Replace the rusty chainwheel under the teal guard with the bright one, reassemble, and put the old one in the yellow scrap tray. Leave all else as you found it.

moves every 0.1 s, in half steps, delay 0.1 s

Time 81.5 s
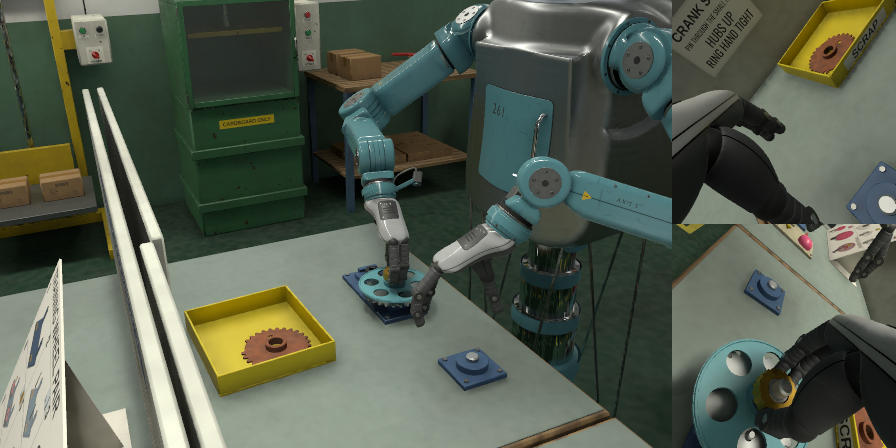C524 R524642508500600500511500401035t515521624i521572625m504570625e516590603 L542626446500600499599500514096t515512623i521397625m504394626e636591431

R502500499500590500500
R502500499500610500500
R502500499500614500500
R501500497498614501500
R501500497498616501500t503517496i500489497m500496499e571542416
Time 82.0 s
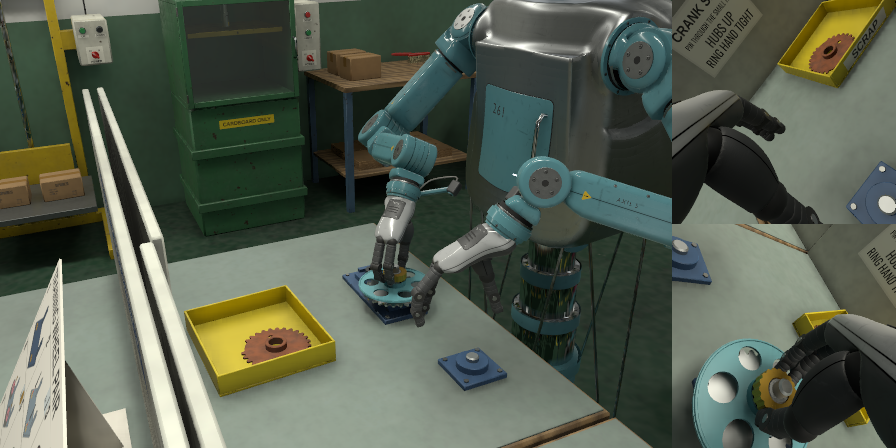C524 R524642508500600500437500422035t515521624i521572625m504570625e528604599 L542626446500600499599500514096t515512623i521397625m504394626e636591431

R501498497500612500500t501507499i500495499m500498500
R501498497501602502500t501500500i500501500m500501500e554510408
R501498497501538502500t501499500m500501500e503492462
R501500497501456502500t501499500i500502500m500502500
R500502500503406501500t501498500i500502500m500502500
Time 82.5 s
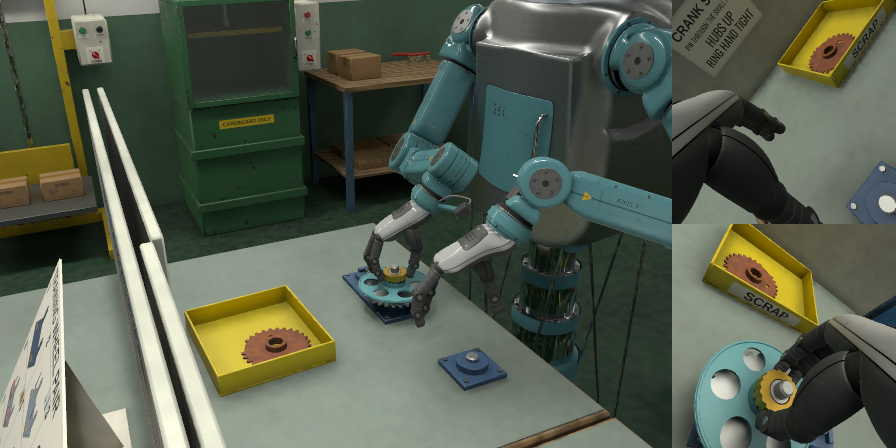C524 R524642507500600499400499493038t514519624i521574625m504572625e541609581 L542626445500600499599500514096t515512623i521397625m504394626e636592431

R501502502503390501500t500496500i500505500m500505500
R499500503503386501500t500494500i500506500m500507500
R499500503502384499500
R501500502502384499500t500497500
R498502501502386499500
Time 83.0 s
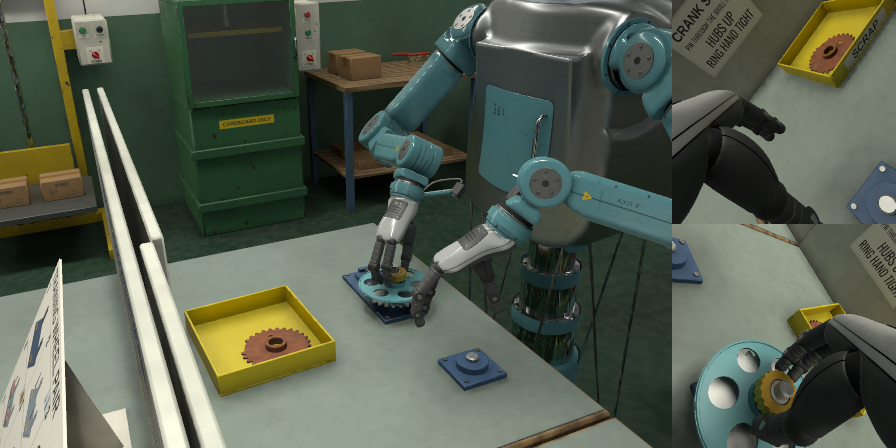C524 R525642508499600500449500414051t515514624i521579625m504579625e525601600 L542626446500600499599500514096t515512623i521397625m504394626e636591431

R498500501501392497500
R496498501499400498500t500501500
R494500499500404500500
R496500498500404500500
R501498497501400497500
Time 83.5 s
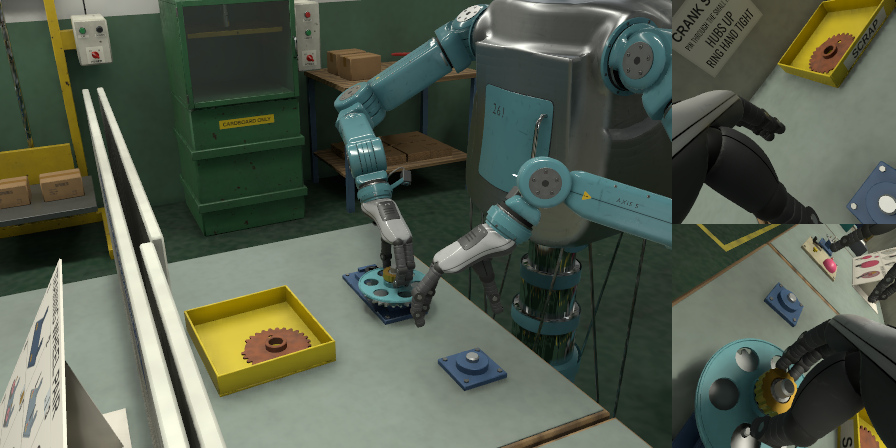C524 R524642508499600500541501409052t515513624i521580625m504580625e512585599 L542626446500600499599500514096t515512623i521397625m504394626e636591431

R501498497501394497500
R502498499500388500500
R502498499500386500500
R500500500501386502500
R500500500501386502500
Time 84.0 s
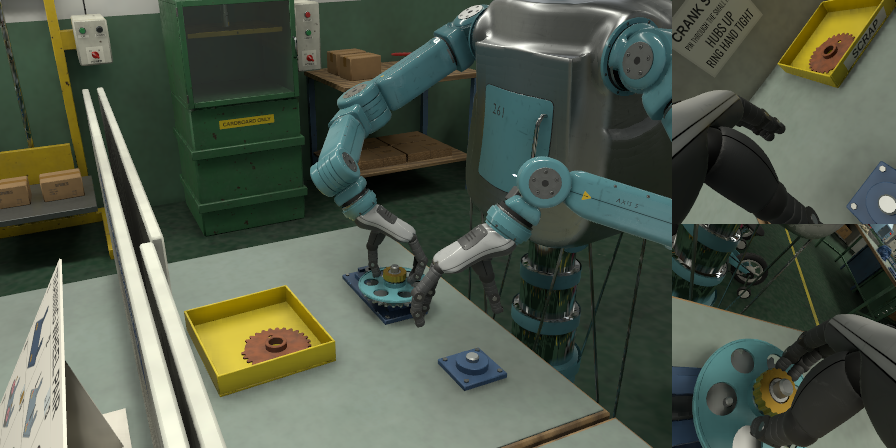C524 R524642508500600500599500483051t515514624i521580625m504580625e515580575 L542626446500600499599500514096t515512623i521397625m504394626e636591431

R500500500501386502500
R500500500501386502500e561468408
R498500501501386504500t500503500i500497500m500497500
R498500501501390504500t500509500i500491500m500491500
R500500500501404502500t500502500i500499500m500499500
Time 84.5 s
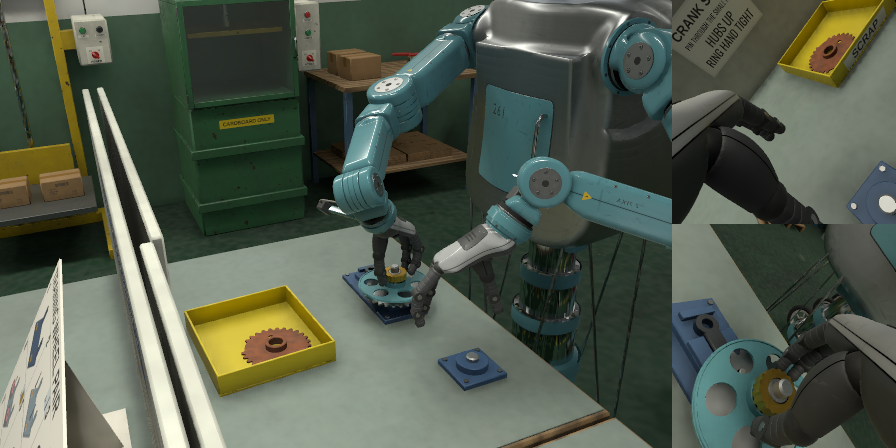C524 R525642508500600499565501576051t515514624i521580625m504580625e529573550 L542626446500600499599500514096t515512623i521397625m504394626e636592431

R500500500501442502500t501509499i500495500m500498500
Rt500503500i499500500m500497500
Rt500504500i499500500
R498500501500500500500t500498500i500501500m500495500
R500500500t500504500i500497500m501500500
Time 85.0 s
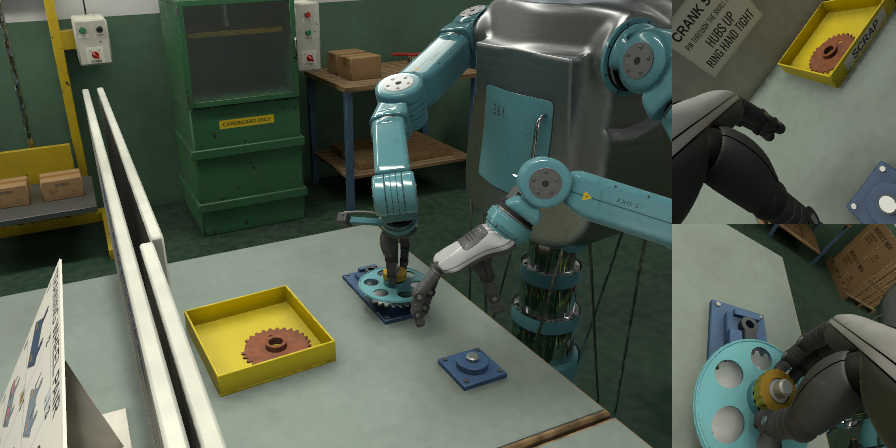C524 R525642508500600500524501597039t515520624i521575625m504573625e531572548 L542626446500600499599500514096t515512623i521397625m504394626e636591431

Rt501512498i500492499m501498499
R499500498500510500500t501510498i500493499m500499499
R500500500500548500500t501510498m500497499
R500500500500584500500t501511498i500493499m500496499
R500500500500604500500t502513498i500492499
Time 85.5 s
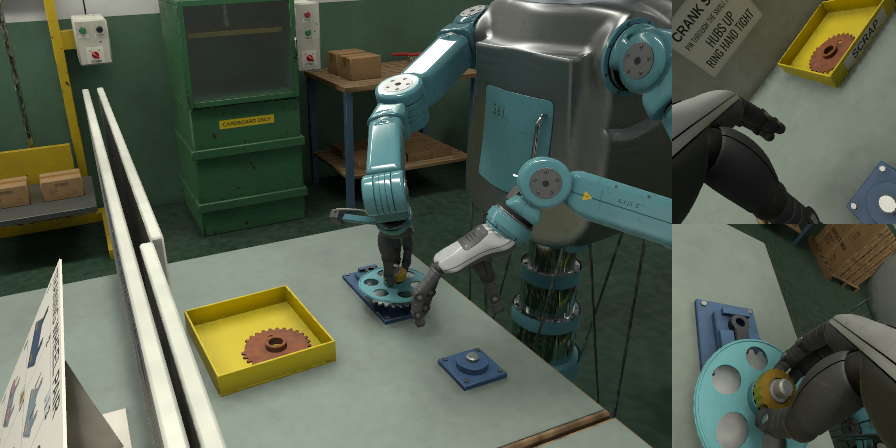C524 R525642507499600500546501589037t515521624i521574625m504573625e531572548 L542626446500600499599500514096t515512623i521397625m504394626e636591431

R500500500499612498500m500496499
R500500500499614498500t502515497i499490498m500494499e439522584
R500502500499614498500i499489498
R501502502500614500500t502516497i499488498
R501500502500614500500t502518495i499487497m500494498
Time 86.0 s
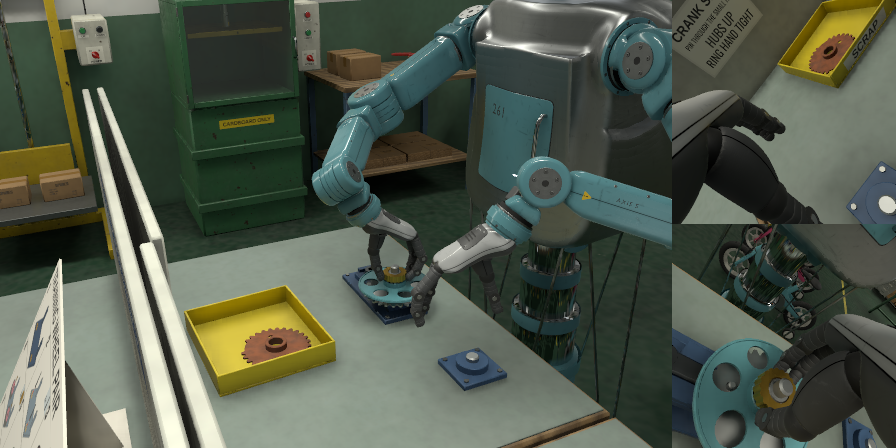C524 R524642507499600500600501507036t515522624i522573625m504572625e520578564 L542626446500600499599500514096t515512623i521397625m504394626e636591431

R500500500499612498500t502520495i499487497e473528617
R500502500499612498500
R500500500499606498500
R502500499499602498500
R502500499500598500500e512526562
